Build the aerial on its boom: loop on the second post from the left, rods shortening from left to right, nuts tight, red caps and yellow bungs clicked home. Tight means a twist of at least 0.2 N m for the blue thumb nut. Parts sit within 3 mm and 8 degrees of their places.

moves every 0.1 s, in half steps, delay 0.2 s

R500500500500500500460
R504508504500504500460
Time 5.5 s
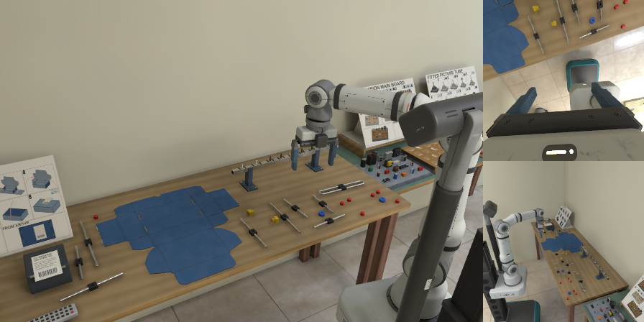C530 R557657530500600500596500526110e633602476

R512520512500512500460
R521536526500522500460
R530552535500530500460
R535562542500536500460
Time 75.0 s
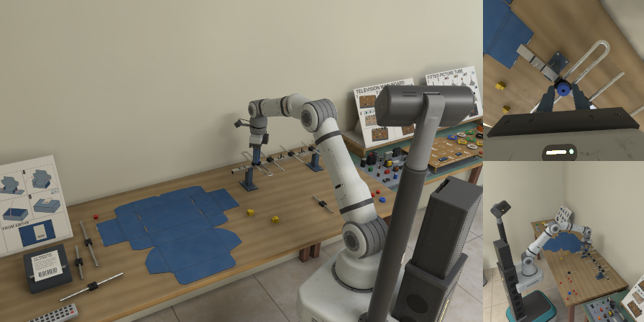C530 R520715641500600500514500599034e564630563

R500500500500382502500
R500498500500382502500
R502500500502382500500
R500500500502382500500
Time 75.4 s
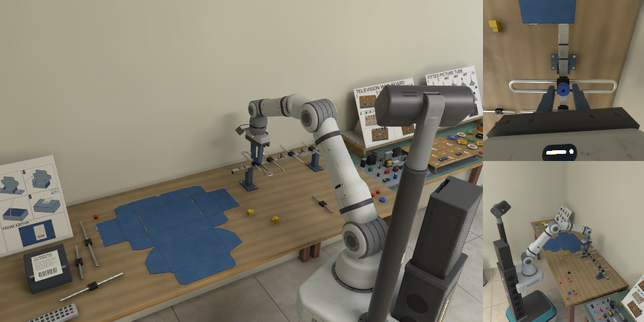C530 R520716641500600500436500577034e564631563

R500500498500382500500
R500500500500382500500
R500500500500408500500
R500498500500452500500
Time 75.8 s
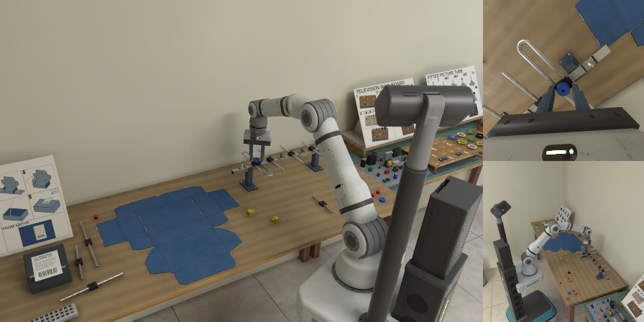C530 R520716641500600500400500504034e564630563

hold
hold
R500500498500500500480
hold
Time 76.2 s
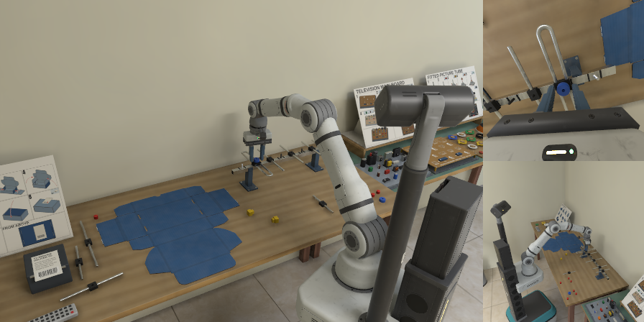C530 R520715641500600500404500472034e564631563

hold
hold
hold
hold
hold
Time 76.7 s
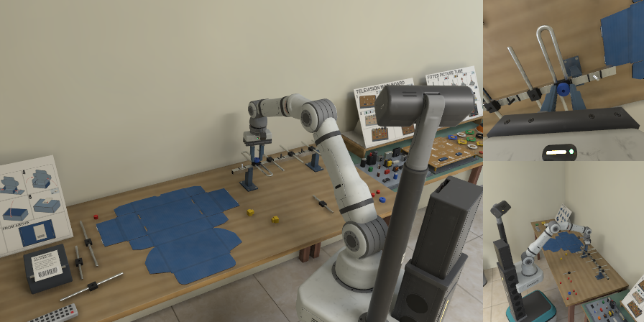C530 R520716641501600500404501472025e564631563

hold
R500500500500548502500
R500500500500594500500
R500500500500616500500
R500500500500616500500
R500500500500618500500
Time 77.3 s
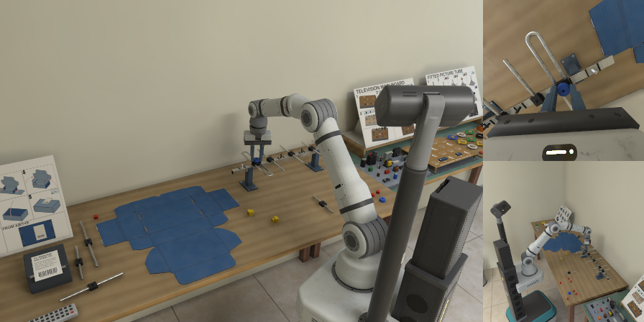C530 R520716641500600500400500503025e564630563

R500500500500618500500
R500500500500618500500
R500500500500618500500
R502500500500618500500
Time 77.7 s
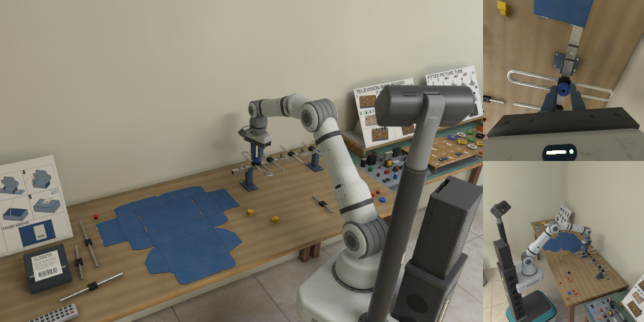C530 R520716641500600500435500576025e564630563

R502500500498618500500
R502500500498618500500
R502500500500618500500
R502500500500618500500
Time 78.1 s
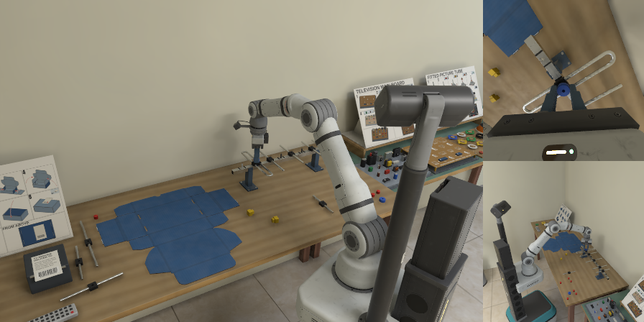C530 R520716641500600500512500599025e564630563

R500500500498618500500
R500500500498618500500
R500500500498618500500
R500500500500618500500
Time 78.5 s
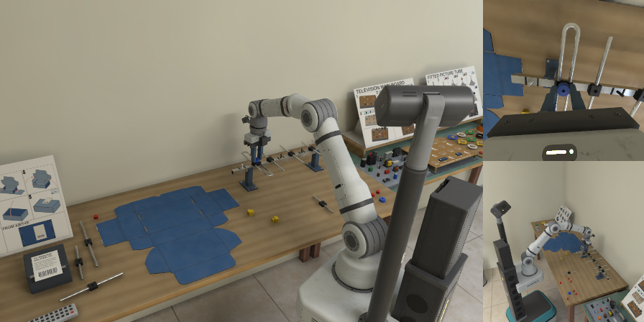C530 R520716641500600500582500558025e564630563

R500500500500618500500
R500500500500618500500
R500500500500618500500
R500500500500618500500
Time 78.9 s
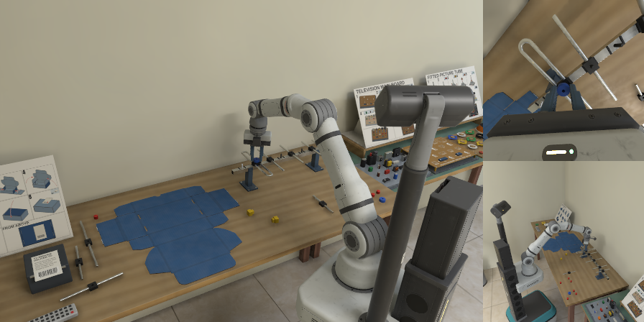C530 R520716641500600500598500478025e564630563

R500500500500618500500
R500500500500618500500
R500500500500618500500
R500500500500618500500
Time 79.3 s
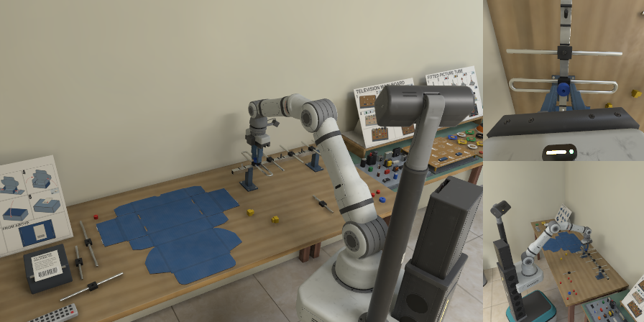C530 R520716641500600500549500413025e564630563

R500500500500618500500
R500500500500618500500
R500500500500610500500
R500500500500572500500
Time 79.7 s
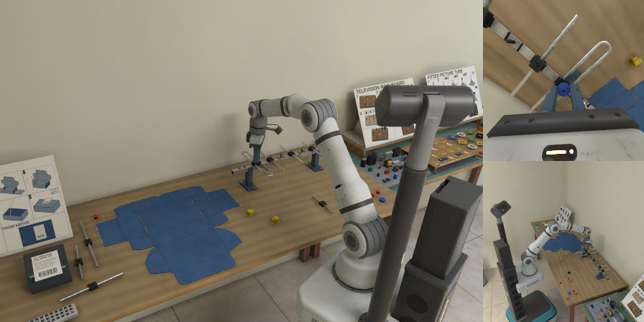C530 R520716641500600500469500405025e564630563

hold
R500500500500506500500
hold
hold
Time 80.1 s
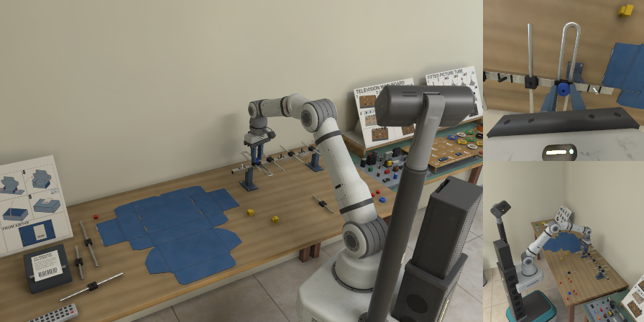C530 R520716641500600500425501434025e564630563

R500500500500500500510
R500500500500500500509
hold
hold
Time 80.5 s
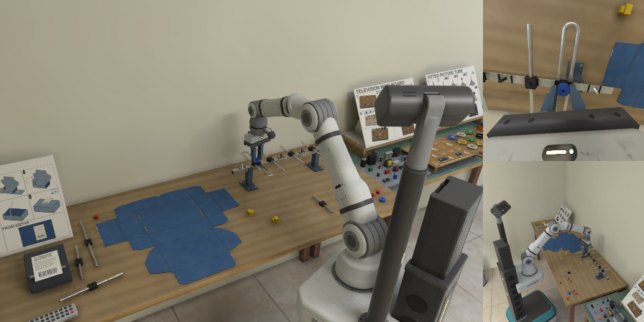C530 R520716641500600500425501434025e564630563

R500498500500492500500
R500498500500454500500
R500500500500410500500
R500500500500386500500
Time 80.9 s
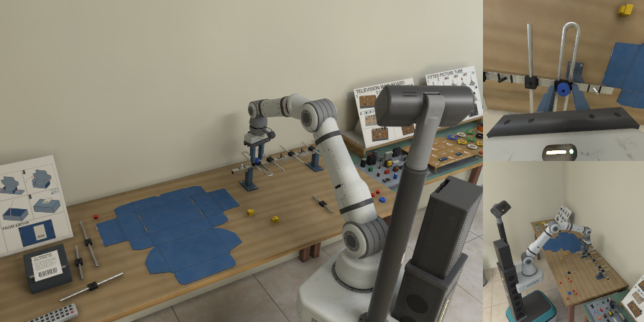C530 R520716641500600500426501433034e564630563

R500500500500382500500
R500498500500382500500
R502500500500382500500
R502500500500382500500
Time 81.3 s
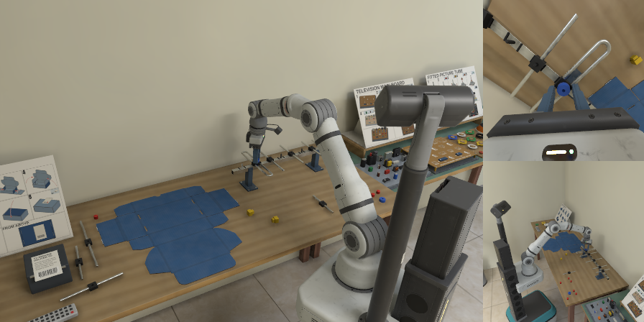C530 R520716641500600501488501401034e564630563

R500500500498382500500
R500498498500382500500
R500500500500384500500
R500498500500384500500
